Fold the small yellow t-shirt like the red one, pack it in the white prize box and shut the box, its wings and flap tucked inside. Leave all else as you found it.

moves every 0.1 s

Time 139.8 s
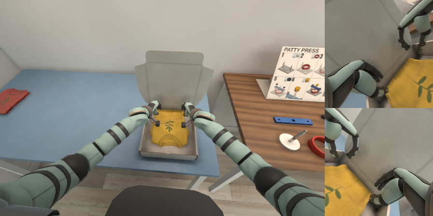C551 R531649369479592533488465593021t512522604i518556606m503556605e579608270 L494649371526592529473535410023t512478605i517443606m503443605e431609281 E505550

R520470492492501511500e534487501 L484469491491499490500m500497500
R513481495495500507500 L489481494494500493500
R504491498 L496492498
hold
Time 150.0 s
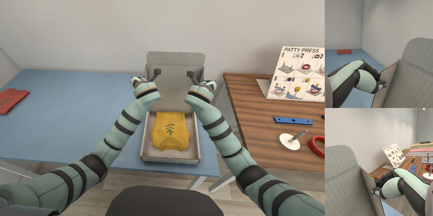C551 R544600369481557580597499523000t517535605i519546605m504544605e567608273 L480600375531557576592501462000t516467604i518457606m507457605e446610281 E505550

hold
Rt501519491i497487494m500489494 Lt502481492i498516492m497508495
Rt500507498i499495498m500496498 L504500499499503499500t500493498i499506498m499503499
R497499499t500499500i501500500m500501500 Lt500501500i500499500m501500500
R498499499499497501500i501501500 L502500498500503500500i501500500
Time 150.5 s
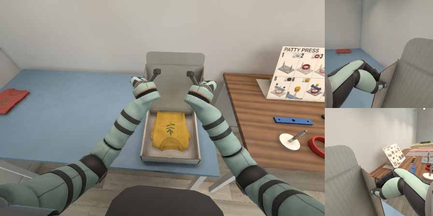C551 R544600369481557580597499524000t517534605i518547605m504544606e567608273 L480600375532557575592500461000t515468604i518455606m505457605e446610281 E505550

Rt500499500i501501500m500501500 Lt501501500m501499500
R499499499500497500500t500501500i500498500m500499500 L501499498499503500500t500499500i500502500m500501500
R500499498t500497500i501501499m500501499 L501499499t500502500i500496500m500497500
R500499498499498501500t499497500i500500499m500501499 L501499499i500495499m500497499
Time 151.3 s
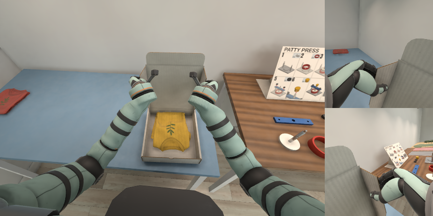C551 R545601369477557579596500528015t515527605i519555605m504554605e569609272 L480600374536557574590500456016t514474605i518444604m505445605e443610281 E505550

R500499498499498500500t498491500i498509499m499510498 L499499499500502500500t499510500i500494501m496490498
R501499498500498500500t499496500i498504500m500504499 L499499498500502500500t499505500i500499502m496494499
R501498499500498500500t499492500i498509500m500508499 L498499498t499509500i500494502m496490499
R501498499t499496499i500503500m500504499 L498499499500501500500t500504500i500498501m498494500
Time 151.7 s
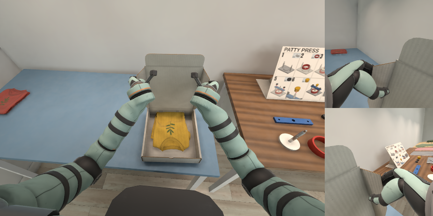C551 R545601368475558578595500531028t513521605i517562604m503562604e571609271 L479600374538557573589500454031t513481605i518440605m501437604e441610280 E505550

R501498498500499500500t500491499i501507500m500509499 L498499499499502500500t500508500i500493500m501494501
R501499498t500496500i501500501m500504500 Lt500502500i500498500m503501502
R501499498500499500500t500493500i501503501m500506500 L498498498500501500500t500505500i500495500m503499501
Rm501500501
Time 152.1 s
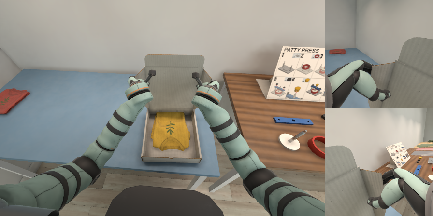C551 R546601368474558577595500532042t513514604i517568605m503570604e572609271 L479600374539558572588499452042t513487605i518434606m502432605e440610280 E505550

Rt500496500i500501500m501498501 Lm501499500
hold
hold
R505492498499497499500t500499500i500501500m500499501 L496492499499502501500t500501500i500499500
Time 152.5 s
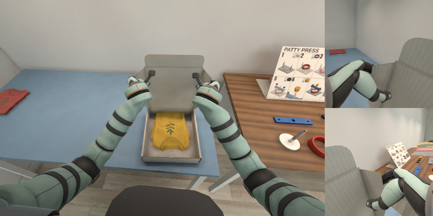C551 R546600368473558577594500533046t513510604i518568605m504570605e572609271 L478600374540558571588499452046t512490605i518432606m504431605e440610280 E505550

R509485497497495499500t500498500i500502500m499500501e511496504 L492485499497504502500t500502500i500498500m500498500e492496507
R511479496495493498500e511493507 L490480498495507503500e487492513
R511475496493491496500m500501500e509491510 L490475497494509505500m500499500e485488516
R506474496493490494500e506489513 L493474495494511508500e490487516
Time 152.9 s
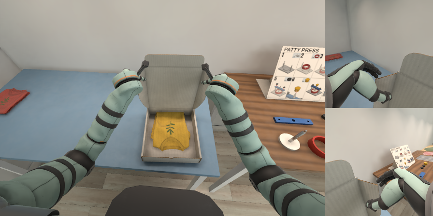C551 R550593367468564569590500543049t513509605i518570605m503570606e576606274 L474593373543564563583500444049t512492605i518430606m504430605e435607285 E505550

R501475495493489492500 L497475495494512509500e497488515
R499477495492489491500 L500478495494512510500e501489515
R498480495492489491500 L501480494494511510500t500499500e503489515
R497481495493488491500 L502481495494511510500
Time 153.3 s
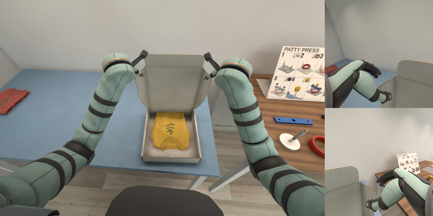C551 R550583364466577554580494559049t513509605i518570605m504570606e577601280 L474583370542577548569506428049t512491605i518430606m504430605e435602291 E505550

R496482495493488491500i500499500m500499500 L503481496494511511500
R496483496492489491500 L503483496494511511500
R497483497492489490500t500501500 L504484497494512510500
R496482499494488490500 L505483498496512510500m500501500
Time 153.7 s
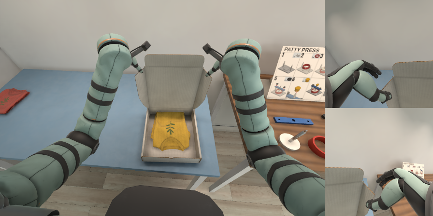C551 R549577363469586540569491572049t513509604i518570605m504570606e575596286 L475577369537586535556509418049t512491605i518430606m504430605e439597297 E505550

R495482501496488490500 L506482499498511511500m500500501
R494482503497489490500 L508482501499511511500t500496500i500502500m500501500
R492482504498488489500t500501500i500499500m500499500e504480514 L510481503500512511500t500499500i500501500e499480515
R489482506498488489500e505478514 L512482505500512511500e498478515
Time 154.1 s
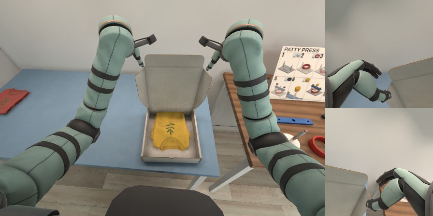C551 R546570364477592531553485584048t513509605i518569605m504570606e575589292 L478570370527592527539515409046t513489605i518431606m504431605e440590303 E505550

R488483508498488490500e502478514 L513483506500512510500
R487486509498488490500 L513485507500512510500
R487488510499488489500 L514488508500512511500t500499500
R487492511500488489500 L514492509501512511500t500500499i500501500m500501500
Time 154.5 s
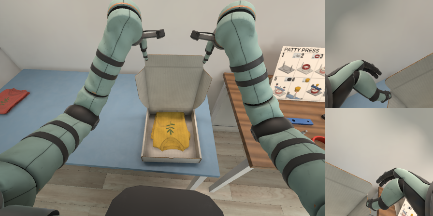C551 R540564369490596524531480593046t513510605i518569605m504569606e575579298 L485564374514596522516520403046t513489605i518431606m504431605e441580309 E505550

R487496512500488490500 L514496510502512510500t500499500m500501500
R488500514501489490500t500501500i500499500m500499500 L514500512503512509500
R489503515502490491500i500499500 L513503513504511509500
R492504512502492493500t500505500i500497500m500498500 L510504511503508507500m500501500
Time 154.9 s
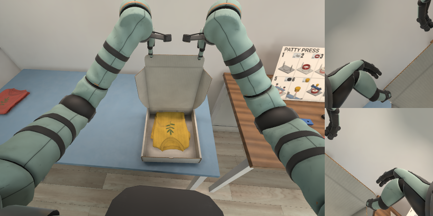C551 R536565376500597524513476596045t513510605i517568605m504568606e575573301 L491565380503597525496525403045t513489605i518432606m504432605e440574312 E505550

R495503509502494495500t500501500i500499500m500499500 L507503507502505504500
R497501504 L504501503
L501499500501501500500
hold
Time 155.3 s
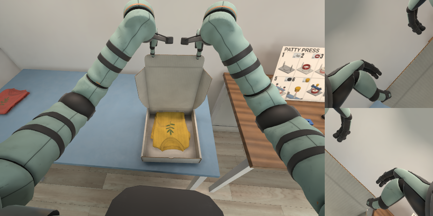C551 R535566378503597525508474596043t513512605i517567605m504567606e575572301 L492566382502597526492526404044t513489605i518432606m504432605e440573312 E505550

hold
hold
hold
R500499499m500499500 L500500498t500498500i500502500m500501500
R499501498t500502500i500498500m500497500 L500501498t500492499i500505499m500503499
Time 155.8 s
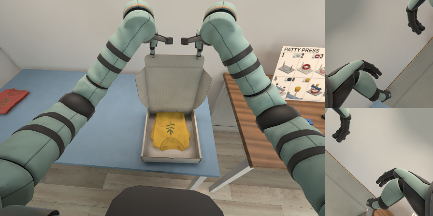C551 R535567378502597526508474596043t513511605i517567605m504567606e576572301 L492567382502597526492526404043t513488605i518433606m504433605e440573312 E505550

R499502498t500506499i500496499m500497499 L500502498t500499500i500501500m500501500
R499503498t500502500i500498500m500498500 L500504498t500492499i500505499m500503500
R500504498t500503500i500498500m500498500 L499505498t500499500i500502500
R500505498t501509499i500494500m500496500 L499504498t500498500m500501500
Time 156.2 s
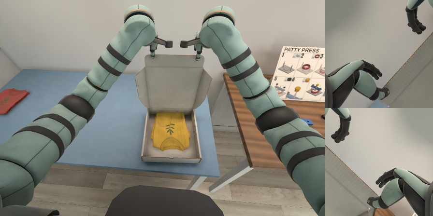C551 R534569378502597526508474596037t513515604i517564605m504564605e576573300 L492569381502597526492526404034t513482604i518437605m504436605e439574312 E505550

R499505498t500504500i500496500m500496500 L500504498t501490498i500507499m500504499
R499505498t500504500i500497500 L500505498t500497500i500504500m500504500
R499505498t500511498i500492499m500495499 L499505498i500504500m500504500
R500505498t499502500i500496500m500496500 L499505498t499500501i500502501m500504501
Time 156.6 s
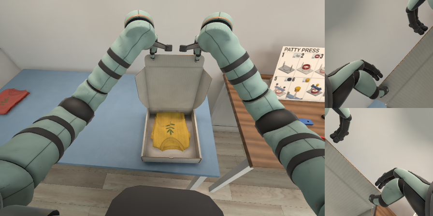C551 R534572378502597526508474596022t513524604i517557605m504559605e576575300 L492572381502597526492526404026t513479604i518442605m504440605e438576311 E505550

R500504498i500498500m500498500 L499504498i500503501m500504501
R500504498t500502500i500498500m500498500 L500503498t500497500i500504500m500505500
R499503498t500499501i500499500 L500502498t500497499m500502499
R499501498t500503500i500498500 L500502498t501488497i500508497m500504498
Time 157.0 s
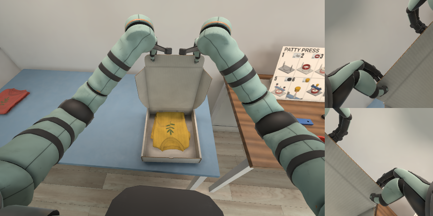C551 R534574377502597526508474596019t513524604i517555605m504557605e576576299 L491574381502597526492526404019t513476604i518445605m504444605e438577310 E505550

R500500498t501512497i500492498m500495499 Lt500499500i500502500m500501500
Rt500502500i500499500m500499500 Lt501492498i500506498m500504499
Rt501509497i500494498m500497499 Lt501487495i499509497m500506498
Rt499493502i500504502m500501501 Lt500504502i500497501m500500501
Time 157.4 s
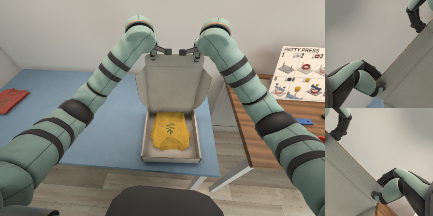C551 R534574377502597526508474596009t513531603i517552604m504554604e576577299 L491574381502597526492526404003t514467602i517454603m504449603e438578310 E505550

Lt499508502
Rt499496502i500505501m500499501 Lt499510503m500499502
Rt500503501i500502500m500495500 Lt500505501m500504501
Lt500501500m500505500
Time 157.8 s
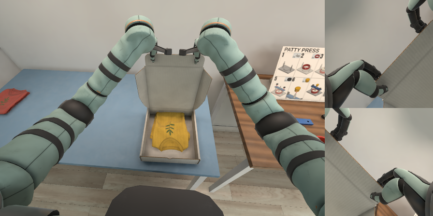C551 R534574377502597526508474596014t513528605i517556605m504552605e576577299 L491574381502597526492526404016t513476605i518446605m504449606e438578310 E505550

Rt500506500m500495500 Lm500506500
Rt500506500m500495500 Lm500506499
Rt500505500m500495500 Lm500506500
Rt500505500m500495500 Lm500505500
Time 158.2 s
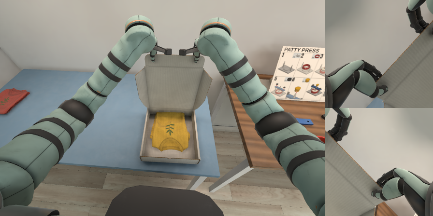C551 R534574377502597526508474596006t513533605i517556605m504547606e576577299 L491574381502597526492526404013t513476604i518446605m504456605e438578310 E505550

Rt500502499i500498499m500499499 Lt501491498i500506499m500502499
Rt501510496i500493498m500497498 Lt500498500i500502500m500502500
Rt502519491i500487496m500494496 Lt500496501i500505500
Rt503523488i500486495m500491495 Li500504500m500499500
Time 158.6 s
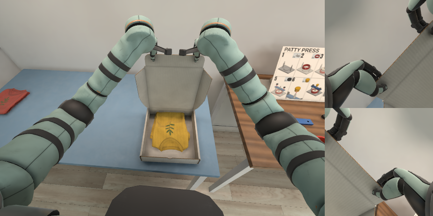C551 R534574377502597526508474596000t513537604i518548603m504548606e576577299 L491574381502597526492526404006t513472604i518450605m504457606e438578310 E505550

Rt502520490 Lt500497500m500500499
Rm501489495 Lt500494500i500505500
Lt500494500i500504500
Lt500499500i500504500
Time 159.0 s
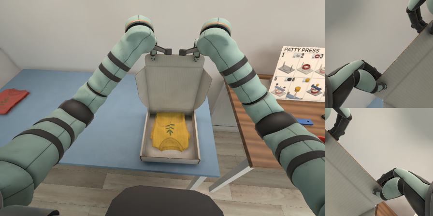C551 R534574377502597526508474596000t513537603i518548603m505548606e576577299 L491574381502597526492526404001t513469605i518455605m504456605e438578310 E505550

Lt500494498i500503499m500503499
Lt501485494i499508496m500506497
Lt503476489i499513493m500509495
Lt503476488i499513493
Li498513494m501509495
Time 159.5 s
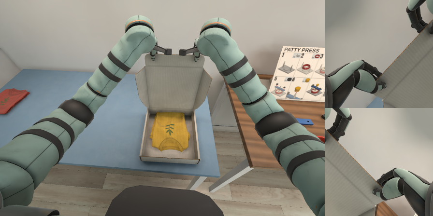C551 R534574377502597526508474596000t513537603i518548603m505548606e576577299 L491574381502597526492526404000t513467604i521457604m502457605e438578310 E505550

Lt502477489
hold
hold
R499498498503500500500 L501498497503500500500
R499498497506500499500 L500498496506500500500t502476489i493513493
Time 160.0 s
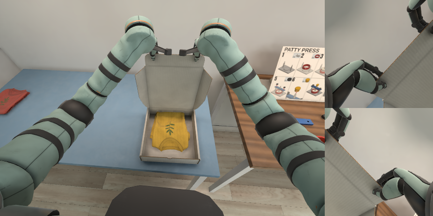C551 R534574377503596527508473596000t513537603i518548603m505547606e577577298 L491574381502596527493527404000t514467604i523458604m502457605e437578310 E505550

R499499495510500499500 L500499494510501499500
R499499493513500499500t503519491m499489494 L500499493514501498500
R499499492516500499500 L500500492516500498500
R499500492517500499500 L500501492517500499500e483511491
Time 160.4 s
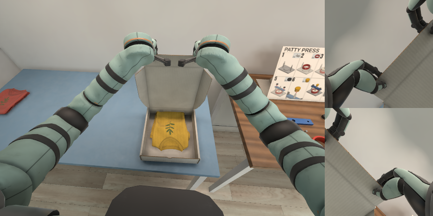C551 R534574376504591542508458591000t513537603i518548603m504548606e581582294 L491574380503591542493542410000t514467604i521457605m502457605e432583306 E505550

R500501492517500499500 L500501492517500499500e482510491
R500502492517500498500e515509488 L499501492517500498500i495515492m502510494e484511489
R499502492517500498500 L499502492517500498500e485511488
R499503492517500499500 L499503492518500499500
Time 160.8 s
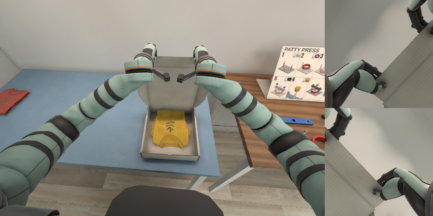C551 R534575374506577563506436577000t513537603i518548603m504548606e587587289 L491574377505577563494564423000t513467604i520456605m503457605e425588302 E505550

R499504492517500499500 L499504492518500499500
R499504491518500498500 L499505492518500498500
R500505492518500498500 L499505492518500498500
R500506492517500499500 L499506492518500498500
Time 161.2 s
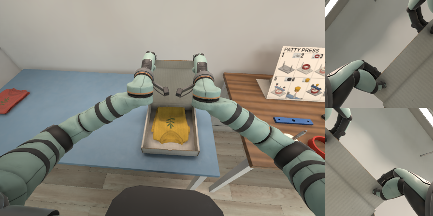C551 R533576371507558581505418558000t513537603i518549604m504548606e590592283 L491576375506558581496581442000t513467604i519456605m504456605e421593297 E505550

R499506493517500499500t503518492i499490496m501488493e504508490 L499507493518500498500e493508490
R499507493518500499500e502507492 L499508494518500499500e495506492
R500508494518500498500 L499509494518500499500
R500509494517500498500 L499510494518500498500t504478490
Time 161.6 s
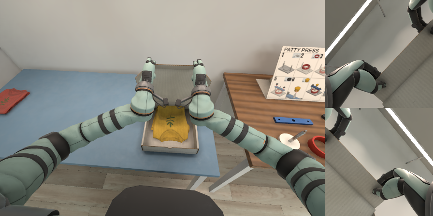C551 R533580369508532594503405532000t514538603i518549604m506548606e592596279 L491579372507532594498595468000t513466604i519455605m504456605e419597293 E505550

R499510495516500499500 L499511496517500498500
R499509496515500499500 L499511497515500499500
R498508497512500499500 L499510498512500499500
R498505499508500499500 L499507500509500499500
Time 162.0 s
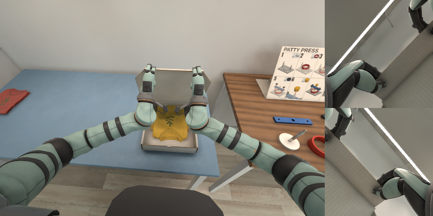C551 R533583367508511599501401511000t514538603i519549604m506548606e589599277 L490583371508511599499599489000t514465604i519455605m504455606e421600290 E505550

R499503500 L500505501
hold
L500501501500500500500
hold
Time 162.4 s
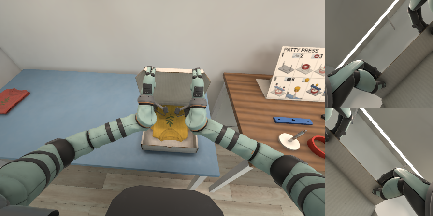C551 R533584367508507599500400507000t514538604i518548604m506548605e589599277 L491584371508507599500600494000t513465604i519455605m504455605e421600290 E505550

Rt503515493m498489494 Lt503482492i497515493m500510495
R499501500t503512495i499493497m498490495 L500503501t503484493i497514493
R499504501t503510496i499494498m498491495 L500506501t503486494i497512494m500509495
R499507502t502509496i499495498m499490495 L499508503t503488495i498511495m501510495
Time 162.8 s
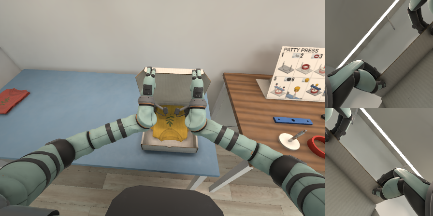C551 R533586367508507599500400507000t514537604i518548603m504547605e589600277 L491585371508506599499600494000t513465604i517455605m503455605e422601290 E505550

R499508504501501500500t502509496i499496498 L500510505t503489496i498510496
R500507507502500500500t502508497i499497499m500491496 L500509508501500500500i501508497
R500506510503500500500m500492496 L500508511503500499500t503489496m499508496
R501505513503500500500i500499500 L501506514503500499500
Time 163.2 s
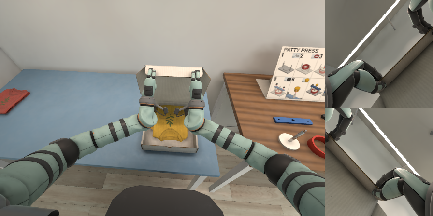C551 R533589371508503600500400503000t513535604i517547603m504547605e586600278 L491588374508503600500600497000t513467604i517456605m504456605e424601291 E505550

R501503514503500500500m500493497 L501505516503500500500i500507497m499507497
R501503514503501500500 L501506516503499500500
R501504514503501500500 L501506515503499499500m501508496
R502504514503500500500 L501506515502500499500t502489496
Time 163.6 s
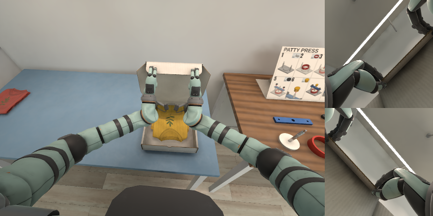C551 R534590377508497600499400497001t513535604i517548603m503548606e581599282 L491590381508496600500600504000t514467604i518455605m504454606e430600294 E505550

R502504514502500501500m500493496 L501506515502500499500
R502505514502500501500 L501507515502500499500
R502506513502501500500 L502508515501500500500
R502506512502501500500t501509497 L501508514501500500500
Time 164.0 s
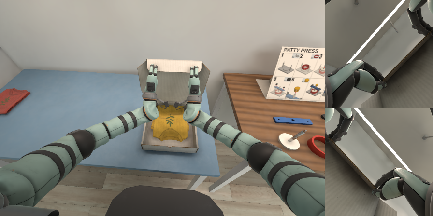C551 R534592383509492599499400492002t514535604i517549604m503551606e575597286 L492591386508491599501600509002t514467604i518453606m504451607e436598297 E505550

R502507511502500501500 L501509512501500500500t501490497
R502506508501500501500 L502509510
R502505506 L501507508499500499500
R502504503 L501505505
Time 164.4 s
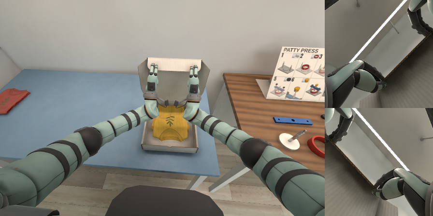C551 R535594386508489599499401489004t514535604i517551604m503553607e570596289 L492593389508487599501599513004t514467605i518451606m504449608e442596299 E505550

Rt500508497
L501504502
hold
R502502501
R502503502 L501505503
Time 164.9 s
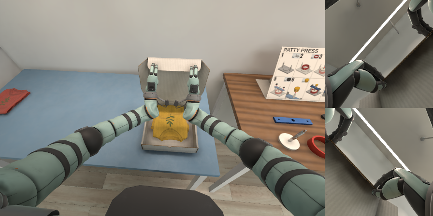C551 R535594386508489599499401489004t513535604i517551604m502553607e570596289 L492593389508487599501599513005t514467605i518451606m504449608e442596299 E505550

R502504502 L501507504
R502505503 L501507504t500491497
R502506503 L501508505
R502506503 L501508505
